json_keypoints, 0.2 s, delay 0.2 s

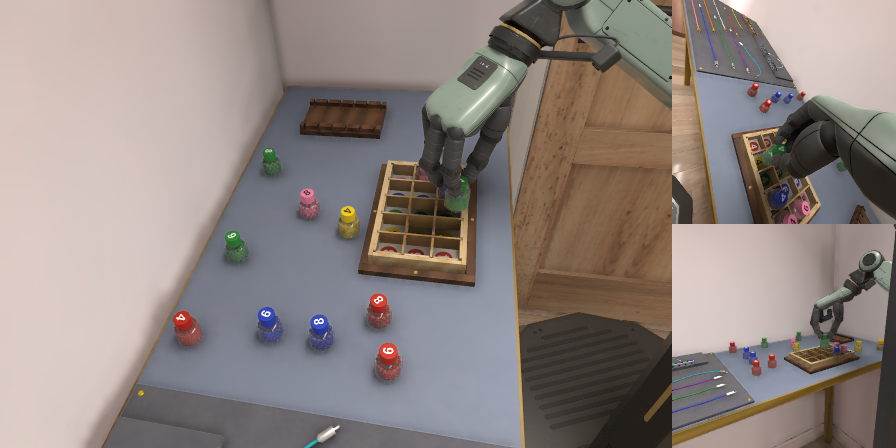R 138 349 120, -3 7 -100, -31 95 8, 12, tips 19 39 148, 31 72 151, 8 70 149, -13 52 67. Base. Camera -350 592 574, 70 -9 -71, -21 -97 -8
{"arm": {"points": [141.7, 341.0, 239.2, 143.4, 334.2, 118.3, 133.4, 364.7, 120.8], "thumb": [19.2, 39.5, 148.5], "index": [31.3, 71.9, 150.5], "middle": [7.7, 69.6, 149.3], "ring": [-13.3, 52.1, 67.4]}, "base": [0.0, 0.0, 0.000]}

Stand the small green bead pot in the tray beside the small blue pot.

{"arm": {"points": [174.2, 335.0, 210.2, 174.9, 333.2, 89.8, 168.7, 352.2, 91.2], "thumb": [21.1, 50.8, 145.6], "index": [29.4, 64.7, 148.1], "middle": [8.3, 67.0, 148.8], "ring": [-13.3, 52.2, 67.5]}, "base": [0.1, 0.0, 0.000]}
